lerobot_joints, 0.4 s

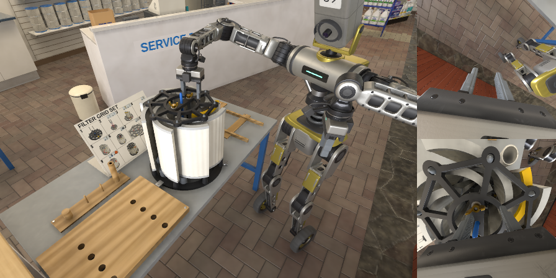R joints 118 53 -114 86 -73 89 -6, 489 -321 369, 1 1 -100, -58 82 0, 59. L joints 113 64 -92 124 -71 100 12, 338 242 391, 0 0 -100, -77 -64 0, 39. Torso joints 486. Base. Camera 945 510 887, -42 -65 -63, -83 55 0
{"right_j1.pos": 117.8, "right_j2.pos": 52.7, "right_j3.pos": -114.3, "right_j4.pos": 85.5, "right_j5.pos": -73.2, "right_j6.pos": 89.1, "right_j7.pos": -6.1, "right_grip.pos": 54, "left_j1.pos": 113.0, "left_j2.pos": 64.1, "left_j3.pos": -92.3, "left_j4.pos": 124.5, "left_j5.pos": -71.3, "left_j6.pos": 99.5, "left_j7.pos": 11.6, "left_grip.pos": 35, "t1.pos": 486.3, "forward.pos": 0.0, "left.pos": 0.0, "turn_left.pos": 0.0}

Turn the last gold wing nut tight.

{"right_j1.pos": 120.1, "right_j2.pos": 59.0, "right_j3.pos": -114.3, "right_j4.pos": 93.6, "right_j5.pos": -75.0, "right_j6.pos": 90.4, "right_j7.pos": -3.7, "right_grip.pos": 54, "left_j1.pos": 112.9, "left_j2.pos": 64.2, "left_j3.pos": -92.3, "left_j4.pos": 124.4, "left_j5.pos": -71.3, "left_j6.pos": 99.5, "left_j7.pos": 11.4, "left_grip.pos": 35, "t1.pos": 486.3, "forward.pos": 0.0, "left.pos": -0.1, "turn_left.pos": 0.0}
